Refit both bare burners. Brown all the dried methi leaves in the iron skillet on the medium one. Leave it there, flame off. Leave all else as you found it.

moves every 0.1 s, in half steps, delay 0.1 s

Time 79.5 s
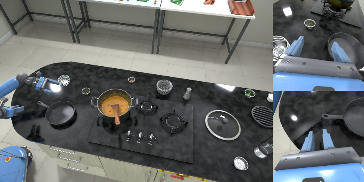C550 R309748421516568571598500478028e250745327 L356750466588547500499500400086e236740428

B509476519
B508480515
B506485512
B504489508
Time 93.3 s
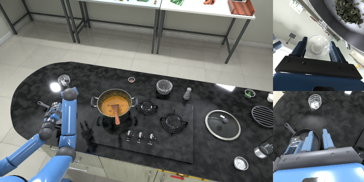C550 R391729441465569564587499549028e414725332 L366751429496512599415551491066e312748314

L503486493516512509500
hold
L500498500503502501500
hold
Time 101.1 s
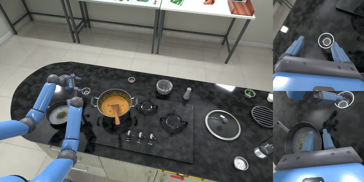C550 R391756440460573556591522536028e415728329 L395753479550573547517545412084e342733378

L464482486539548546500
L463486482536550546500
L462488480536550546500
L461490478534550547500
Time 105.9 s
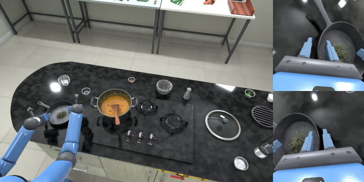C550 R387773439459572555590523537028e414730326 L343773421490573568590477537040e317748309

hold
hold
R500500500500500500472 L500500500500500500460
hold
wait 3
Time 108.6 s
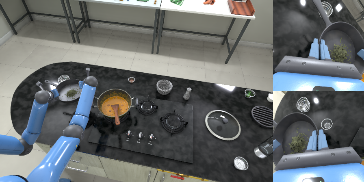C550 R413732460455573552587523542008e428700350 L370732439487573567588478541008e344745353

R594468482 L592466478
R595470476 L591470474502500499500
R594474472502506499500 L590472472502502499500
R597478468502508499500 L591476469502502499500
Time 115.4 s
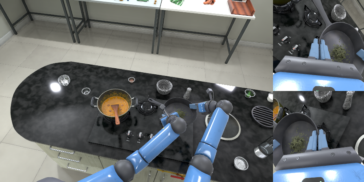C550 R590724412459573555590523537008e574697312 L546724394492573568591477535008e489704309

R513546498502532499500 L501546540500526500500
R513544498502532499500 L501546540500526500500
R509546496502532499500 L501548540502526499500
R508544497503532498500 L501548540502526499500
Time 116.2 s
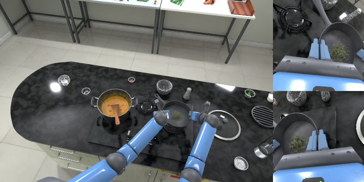C550 R595746412486573567597523496008e565717303 L547746415521573566597477494008e480706318

R501510497502514499500 L501512512502508499500
R501500497501508497500 L497502499
hold
hold
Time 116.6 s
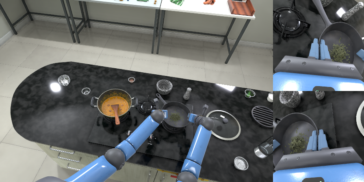C550 R595751412492572568597523487008e563720301 L548751418526573563596477486008e479703321

R502506496501506497500 L499508496
R503520498501508497500 L499522496
R503526498 L499528496
R503522498 L499524496
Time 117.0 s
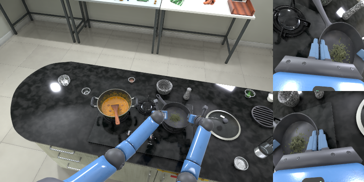C550 R595753411492573568597522487008e562721301 L548753418527572564596477486008e479703321

R503518498 L498518494
R501510497 L495512493
R501502497
L497498495
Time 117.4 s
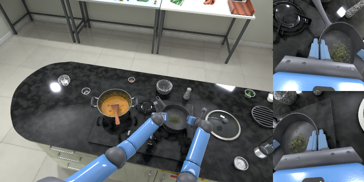C550 R595759411492572569597522487008e562721300 L548759418527572564596477486008e480701322

R502496499
hold
R499496498502502499500 L498494497500500500500
hold
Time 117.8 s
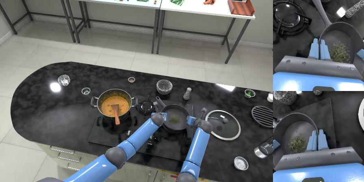C550 R595759411492572569597522487008e562721300 L548759418527572564596477486008e480701322

hold
hold
R498494497 L498492497500500500500
hold
R499494498502502499500
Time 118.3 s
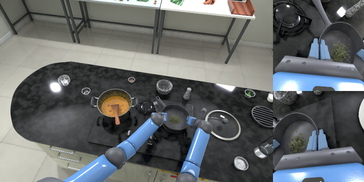C550 R595759411492572569597523487008e562722300 L548758418526572564596478485008e479701322

hold
R501494497502502499518 L499494496502500499518
R501496497500500500500 L501498497
hold
L498498497
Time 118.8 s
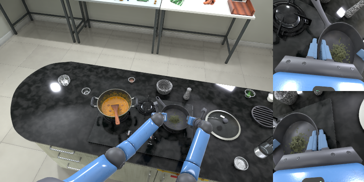C550 R595759411492572569597523488008e562721300 L548758418527572564596478485021e480701322

hold
hold
hold
hold
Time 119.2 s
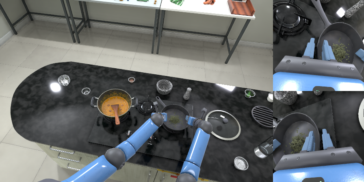C550 R595758411492572569597523487026e562721300 L548758418527572564596478485026e479702322

hold
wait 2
L499500498500498500500
L499500498499496498500
hold
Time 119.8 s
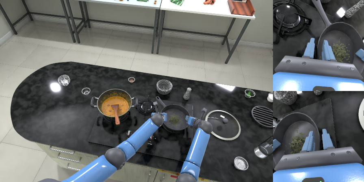C550 R595758411492572569597523487026e562721300 L548758418526572564596478485026e480702322

hold
R506478501499504498500 L493480500500500500506
R511456502 L488462501
R513440501501502497500 L486448497498500501500
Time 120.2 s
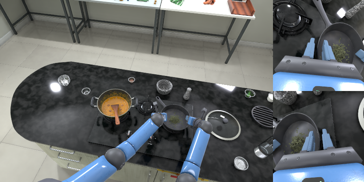C550 R596755411494572569596522486026e563721301 L547756418526572564596477487026e478705321

R512434497501500497500 L483444490493502505500
R508420497503494491500 L475460464482504510500
R504408499505490482500 L470482435470506516500
R501404502506486477500 L466502414460508520500
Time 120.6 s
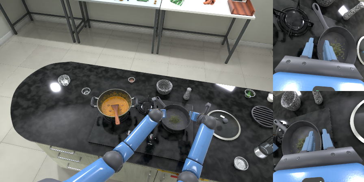C550 R598742411495572570597519487026e564719302 L543746414524577559597480487032e476708320

R499406503507486475500 L460516403454508522500
R501424502505490479500 L459536402453508523500
R500448500503492486500 L463548411454510524500
R500474500 L470558428459508521500
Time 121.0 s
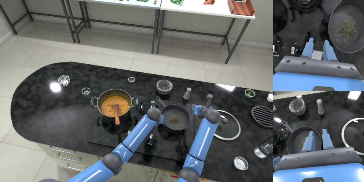C550 R598722411501569573600501497026e564715305 L534751392512596527599492485032e475711318

L478558447464506518500
L486548466473504514500
R500500500 L493532478481502508500
L495516489
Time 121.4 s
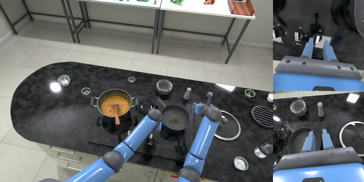C550 R598720411501569573600499499026e564715305 L530762382501600503598499482032e477706321

R499498498502500499500
L500498500500500500500
hold
hold
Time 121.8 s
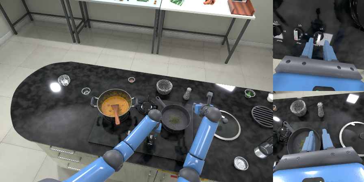C550 R598720411502568573600499499026e564715305 L529764381500600500598500482032e477706321

hold
hold
L500514500
L500530500498502501500
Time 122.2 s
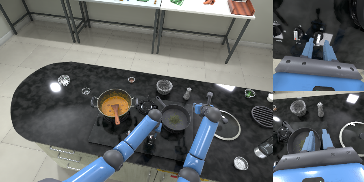C550 R598720411502568573600499499026e564715305 L530764382500600500598500482032e477706321

L501534502
L501532502
L500530500
L499524498
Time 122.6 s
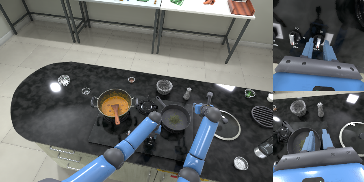C550 R598720411502568573600499499026e564715305 L530771382500600499598500481032e478703322

L499512498
L500504500
hold
hold
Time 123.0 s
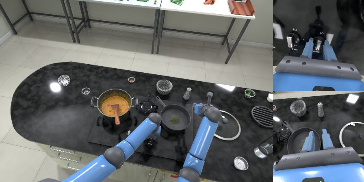C550 R598719411502568573600499499026e564715305 L530774382500600500598500481032e478702322

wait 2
L499500498500500500476
hold
L500500500
hold
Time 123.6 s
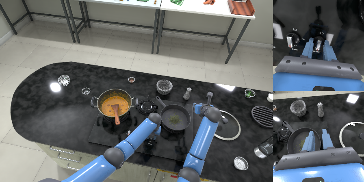C550 R598719411502568573600499499026e564715305 L530773382500600500598500481020e478702322

hold
hold
hold
hold
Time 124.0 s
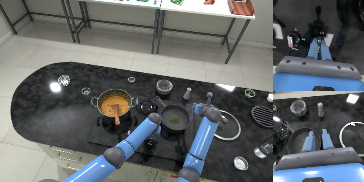C550 R598719411502568573600499499026e564715305 L530774382500600500598500481012e478702322

L500504500500482500490
L500504500500462500500
L500504500500442500500
L500504500500428500500
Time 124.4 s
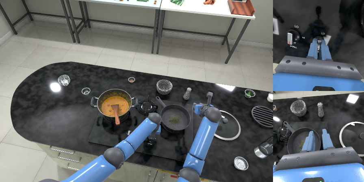C550 R598719411502568573600499499026e564715305 L530774382500600500600500498012e478702322

L500504500500412500500
L500504500500400500500
L500504500500394500500
L497504499500396500500
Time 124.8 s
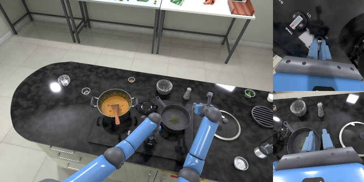C550 R598720411502568573600499499026e564715305 L530774382500600500574500568012e478702322

L497504499500406500500
L497504499500418500500
L496504498500434500500
L496504498500450500500
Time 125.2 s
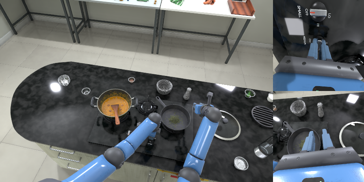C550 R598720411502568573600499499026e564715305 L530774382500600500523500597012e478702322

L496504498498472501500
L496504498498488501500
hold
hold
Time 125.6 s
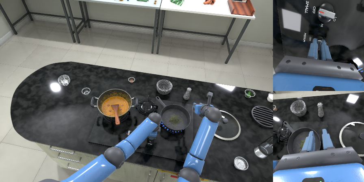C550 R598719411502568573600499499026e564715305 L530774382500600500512500599012e478701323

hold
hold
hold
hold
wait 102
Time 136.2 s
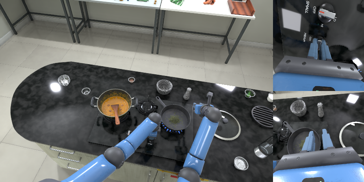C550 R598720411502568573600499499026e564715305 L530774382500600500510500599012e478702323

hold
hold
hold
hold
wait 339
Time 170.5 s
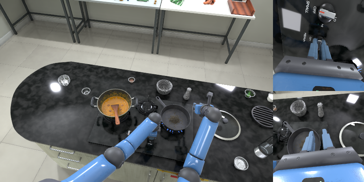C550 R598720411502568573600499499026e564715305 L530774382500600500510500599012e478702323

hold
hold
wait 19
L495504496500516500500
L495504496500532500500
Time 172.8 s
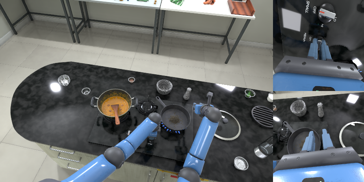C550 R598720411502568573600499499026e564715305 L530774382500600500511500599012e478702323

L496504498500546500500
L496504498500556500500
L496504498500570500500
L496504498500580500500
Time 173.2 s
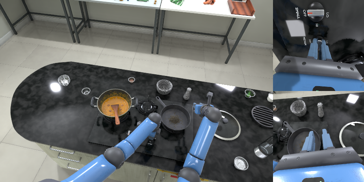C550 R598720411502568573600499499026e564715305 L530774382500600500552500586012e478702322

L496504498500588500500
L497504499500594500500
L497504499500592500500
L497504499500586500500
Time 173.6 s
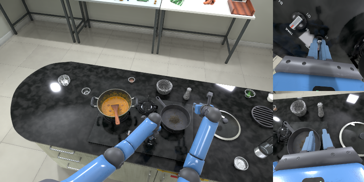C550 R598719411502568573600499499026e564715305 L530774382500600500590500544012e478702322

L497504499500576500500
L498502501500564500500
L500504500500552500500
L500504500500542500500
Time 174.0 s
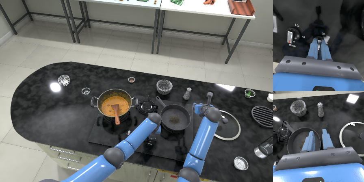C550 R598719411502568573600499499026e564715305 L530774382500600500600500490012e478702322

L500504500500524500500
L500504500500510500500
hold
hold
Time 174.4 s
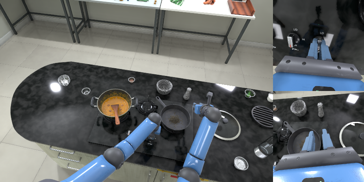C550 R598719411502568573600499499026e564715305 L530774382500600500598500480012e478702322

L500500500500500500500
hold
hold
hold
L500500500500500500520
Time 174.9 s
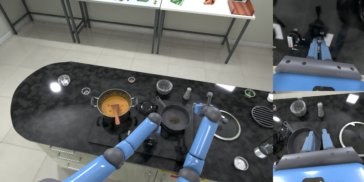C550 R598720411502568573600499499026e564715305 L530774382500600500598500481012e478703322

hold
hold
hold
hold
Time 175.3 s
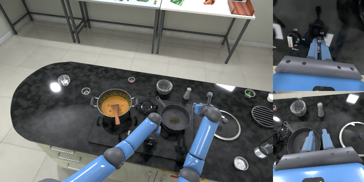C550 R598719411502568573600499499026e564715305 L530774382500600500598500481012e478703322

hold
hold
hold
L500474500500502500500
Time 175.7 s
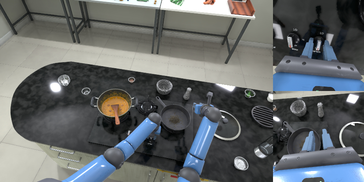C550 R598720411502568573600499499026e564715305 L530774382500600500598500481032e478703322

L502452499502504499500
L500444500509502492500
L499448498515500487500
L497448495519498482500
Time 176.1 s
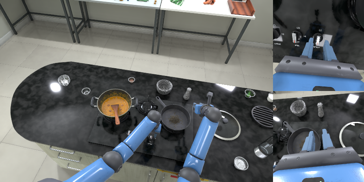C550 R598720411502568573600499499026e564715305 L530764382504600504598497479032e476708320

L497448495527498476500
L495448496532498473500
L497448495533500470500
L497448495533500470500
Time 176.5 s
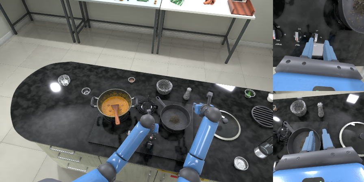C550 R598720411502568573600499499026e564715305 L529752381522594525596484478032e468723311

L495448496531498471500
L495452496528498474500
L497462495522500480500
L498476497514500488500
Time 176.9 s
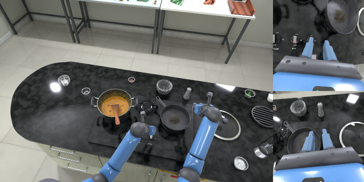C550 R598720411502568573600499499026e564715305 L528742380539580545592470474032e460733302

L500490500
L501498502502500499500
hold
hold
